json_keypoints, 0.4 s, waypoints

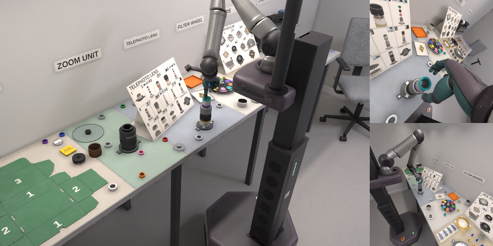R 346 64 199, 0 0 -100, 50 -87 0, 64, tips 15 7 124, 24 86 125, 6 86 125, -10 40 63, -22 39 59. Base. Camera -586 1250 1056, 55 -61 -57, -72 -69 3
{"arm": {"points": [346.5, 64.7, 319.0, 325.3, 100.7, 198.9, 367.4, 28.0, 199.1], "thumb": [15.3, 6.9, 124.2], "index": [24.2, 85.9, 125.3], "middle": [6.4, 86.0, 125.2], "ring": [-9.8, 40.4, 63.3], "little": [-21.6, 39.4, 58.5]}, "base": [0.0, 0.0, 0.000]}

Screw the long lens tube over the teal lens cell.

{"arm": {"points": [343.1, 65.8, 319.9, 322.4, 101.6, 199.8, 364.3, 29.1, 200.1], "thumb": [15.3, 7.8, 124.2], "index": [24.1, 86.1, 125.3], "middle": [6.4, 86.1, 125.2], "ring": [-9.8, 40.4, 65.7], "little": [-20.6, 39.5, 59.5]}, "base": [18.4, -9.4, 0.000]}
